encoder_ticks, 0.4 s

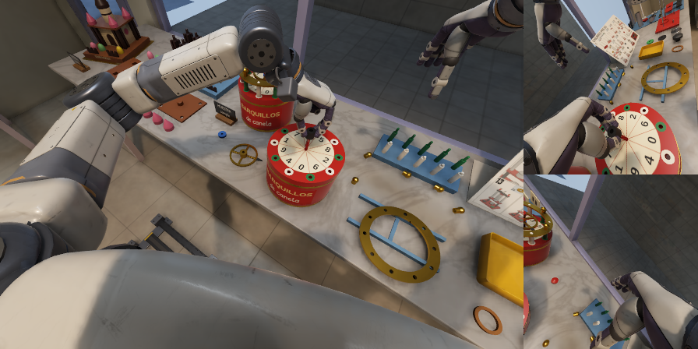R joints 85 44 -56 103 62 -98 48, 589 -207 312, 0 0 -100, 100 0 0, 96, tips 15 -12 123, 21 106 124, 4 106 125, -13 107 122, -28 104 102. L joints 76 33 -65 112 81 -71 11, 480 -1 207, -3 -6 -100, -42 91 -4, 13, tips 16 -33 125, 24 -61 126, 6 -61 125, -10 -43 56, -22 -42 51. Torso joints 633. Camera 117 18 551, 53 14 -84, 26 -97 0
3016,2546,1412,3220,2756,931,2597,96,15,-12,123,21,106,124,4,106,125,-13,107,122,-28,104,102,2908,2426,1309,3318,2964,1240,2170,13,16,-33,125,24,-61,126,6,-61,125,-10,-43,56,-22,-42,51,633

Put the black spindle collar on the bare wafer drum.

3015,2546,1412,3219,2755,932,2596,96,15,-12,123,21,106,124,4,106,125,-13,107,122,-28,104,102,2871,2431,1291,3321,2928,1269,2161,0,17,-46,120,23,-53,123,6,-57,123,-10,-43,56,-21,-42,51,633
